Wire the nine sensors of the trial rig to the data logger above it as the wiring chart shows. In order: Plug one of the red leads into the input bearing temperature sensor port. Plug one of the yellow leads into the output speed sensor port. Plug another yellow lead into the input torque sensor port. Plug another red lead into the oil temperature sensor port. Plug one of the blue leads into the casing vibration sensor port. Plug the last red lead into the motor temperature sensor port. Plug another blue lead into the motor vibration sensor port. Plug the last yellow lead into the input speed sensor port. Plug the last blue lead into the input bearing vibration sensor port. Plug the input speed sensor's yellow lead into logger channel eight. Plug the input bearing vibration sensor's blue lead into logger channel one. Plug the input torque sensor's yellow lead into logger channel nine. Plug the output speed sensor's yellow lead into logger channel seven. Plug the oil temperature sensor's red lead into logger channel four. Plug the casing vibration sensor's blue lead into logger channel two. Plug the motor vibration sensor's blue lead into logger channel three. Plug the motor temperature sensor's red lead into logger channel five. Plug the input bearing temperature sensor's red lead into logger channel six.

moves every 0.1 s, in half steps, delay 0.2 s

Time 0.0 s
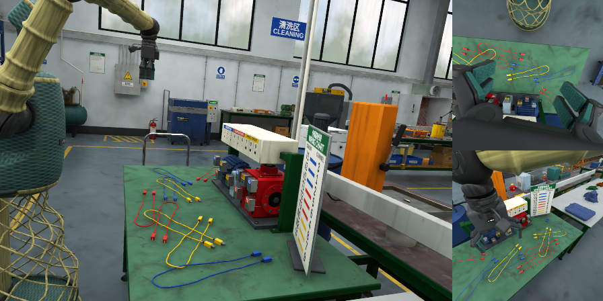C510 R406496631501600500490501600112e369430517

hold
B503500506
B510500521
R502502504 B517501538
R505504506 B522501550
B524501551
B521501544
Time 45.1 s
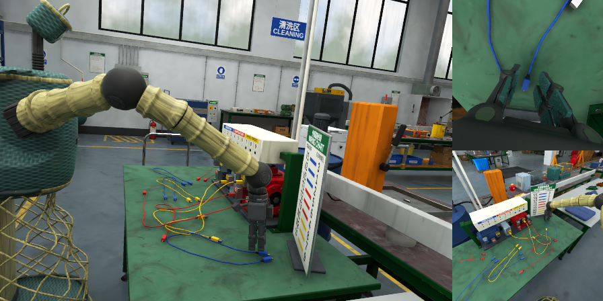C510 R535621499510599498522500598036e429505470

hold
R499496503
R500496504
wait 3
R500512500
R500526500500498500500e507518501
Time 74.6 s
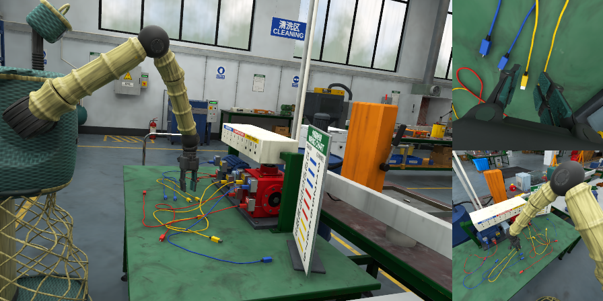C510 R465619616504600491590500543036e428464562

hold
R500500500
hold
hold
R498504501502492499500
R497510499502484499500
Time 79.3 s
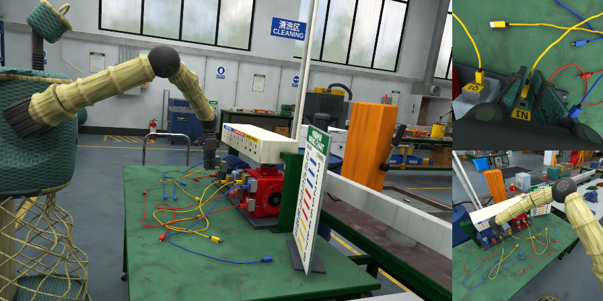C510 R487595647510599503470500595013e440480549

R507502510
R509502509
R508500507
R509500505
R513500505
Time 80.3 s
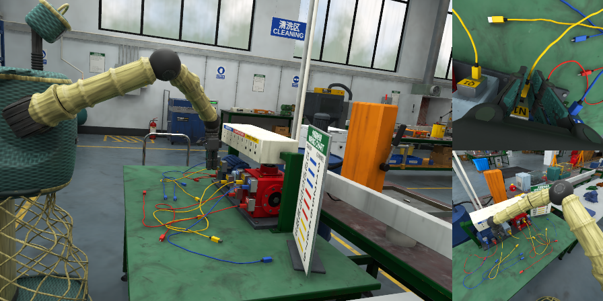C510 R490595649508600502470500595013e441483552

hold
hold
hold
R495500498503500496500
R488500497504500494500
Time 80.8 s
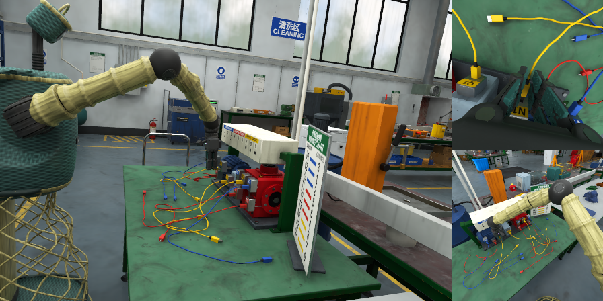C510 R489596650509600502470500595013e441482552

R484498494
R486498494
R485494483
R483490470
R489490477
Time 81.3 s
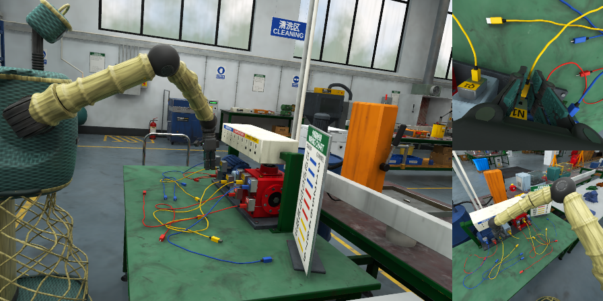C510 R486596648511599504470500595013e439478550

hold
hold
hold
hold
R500498500
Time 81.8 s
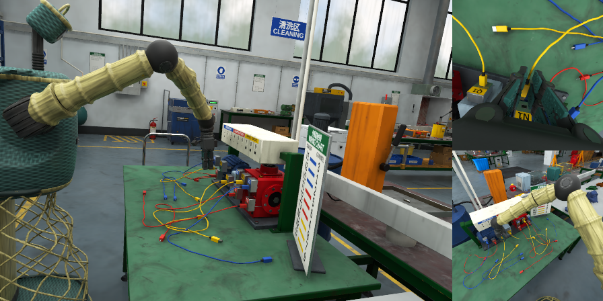C510 R485594644511599504470500595013e438476547

R504500505e505510497
R506500508e507512501
R506500508e505508506
R506500508e504506507
R506500508e503506510
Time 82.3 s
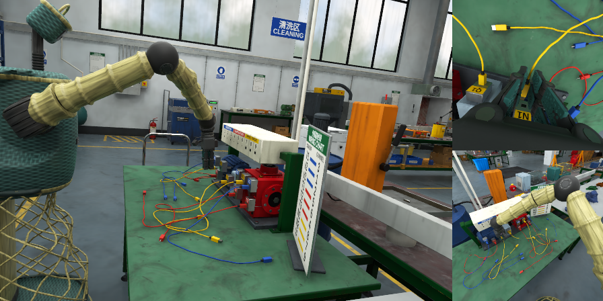C510 R486594646511599504470500595013e439478547

R507500510501500502500e503506510
R507500510e503506510
R506500508500500500500e502506508
R506500508
R508498507
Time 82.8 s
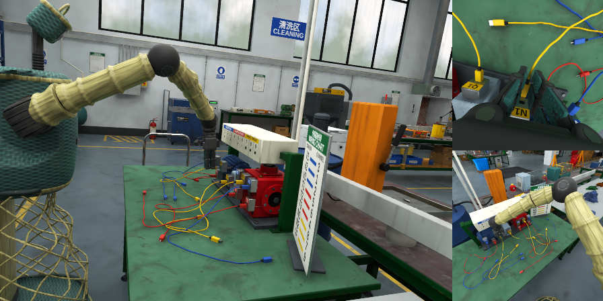C510 R488594648510599504470499595013e440479550

R512498505
R511500504
R511500504
R511500504
R512498503
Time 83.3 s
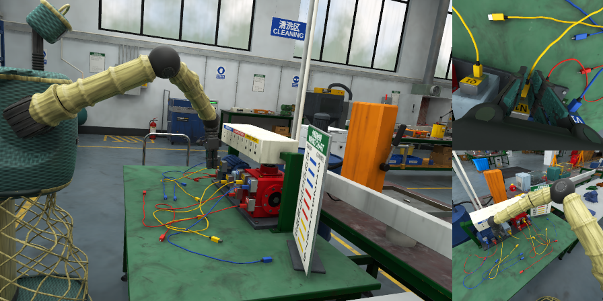C510 R490594649510599504470499595013e440481551

R513498505
R515498504
R515500504
R515500504
hold
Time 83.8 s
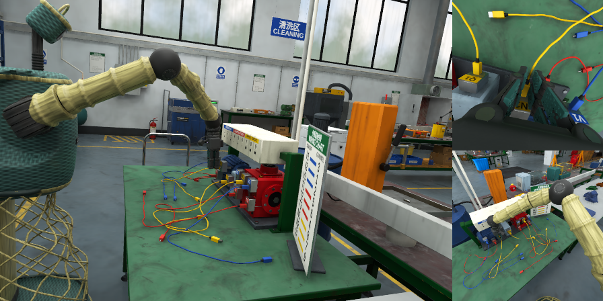C510 R492594650509600503470500595013e441482552

hold
hold
R502498499
R496498497
R495498498
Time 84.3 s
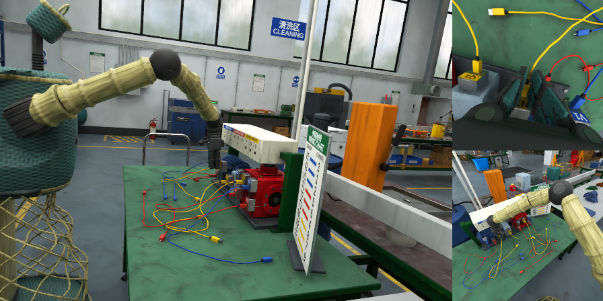C510 R493594650510599504470499595013e441482552

hold
hold
R498498501500500500500
hold
hold
hold
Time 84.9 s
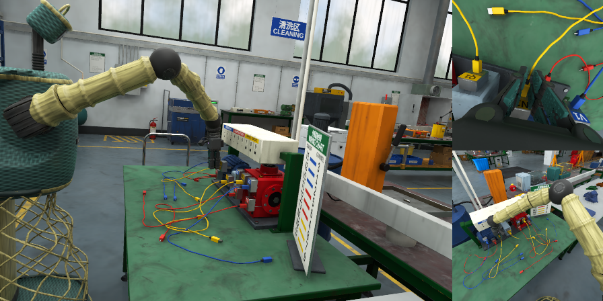C510 R493594650511599504470499595013e440482552

R500500500
hold
hold
hold
R500500500500500500523
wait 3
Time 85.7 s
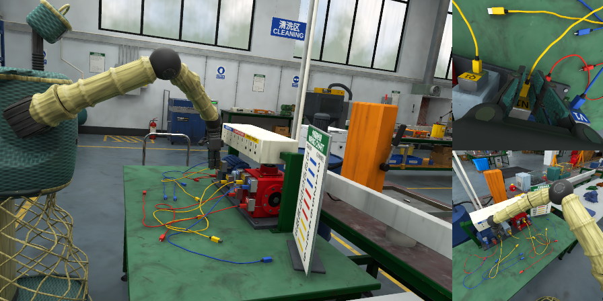C510 R493595650511599504470499595036e440482552

R496496500
R488486497
R475474490500504500500
R451468477500520500500
R430474465499540503500e463436484
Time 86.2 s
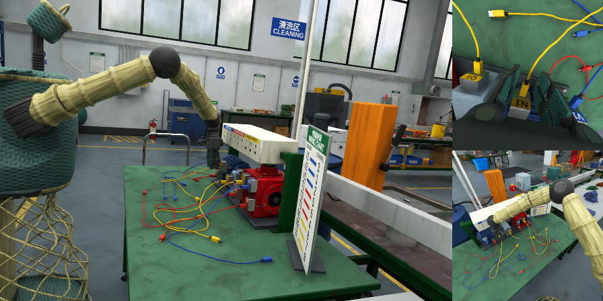C510 R490592649511599504471499596036e439478551

R411498454499560503500e457432494
R407526445498576501500e451432513
R408542445498586501500e449438532
R414546446499588503500e450446544
R416546447499588503500e452452552
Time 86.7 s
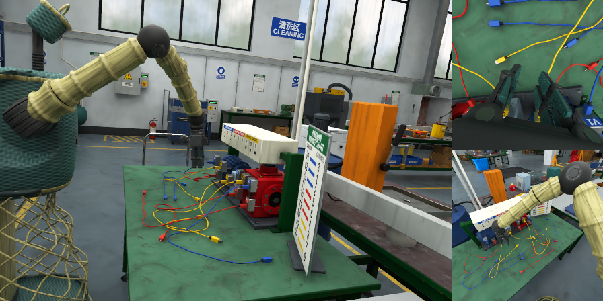C510 R465595635511599497537499593036e427460552

R416546447499588503500e451458559
R414552446499588503500e453466568
R416558447499582503500e459478571
R432566457498568501500e475498572
R454568469498550501500
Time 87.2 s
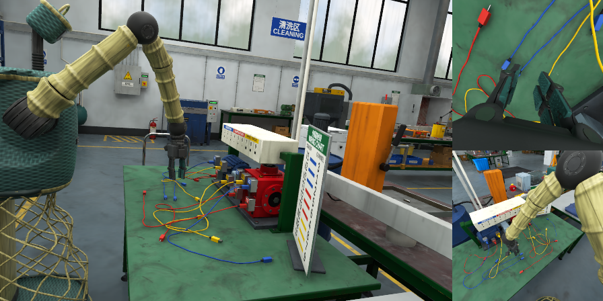C510 R443610620505599491592499538036e413450569

R475556485501528502500
R491536495500510500500
R499516498
R501502502500500500500
R501498502
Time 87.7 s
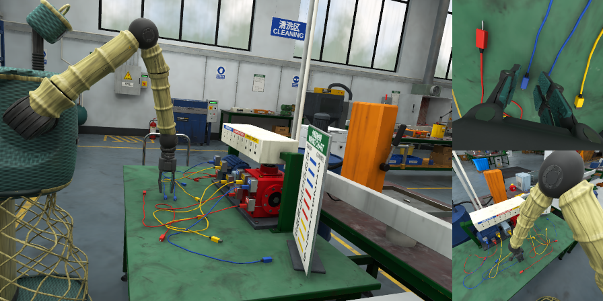C510 R439621617503599490598499521036e412454581

hold
R498504501
R496516500498496501500
R496526497498494501500
R497526499
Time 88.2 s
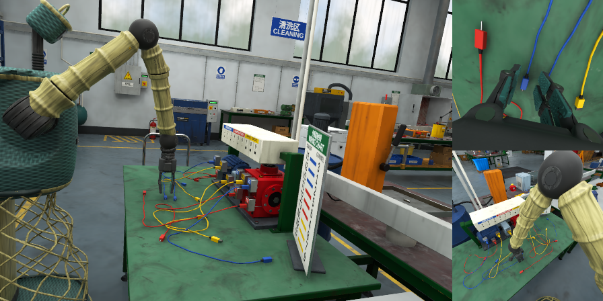C510 R438622617503599490598500522036e413455582

R498520501500498500500
R500510500e509510500
Re506504495
R499500498
R497500499500500500464
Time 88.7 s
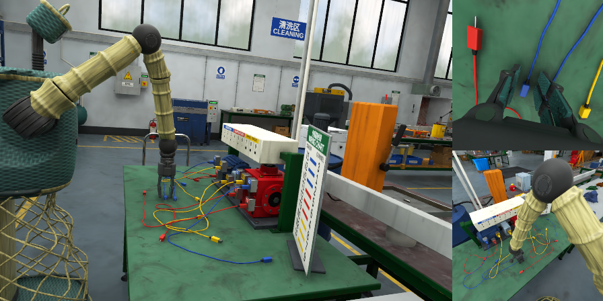C510 R438627617502599490597500524036e415458584

R498500501
hold
hold
hold
R500500500
hold
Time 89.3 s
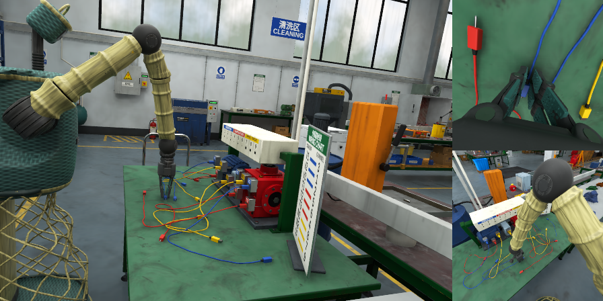C510 R438627617502599490597500524013e415458584

hold
R500486500
R504468498500496500500
R515440490500482500500
R533422482500466500500e499460402
R565420464500446500500
R593430448501430502500
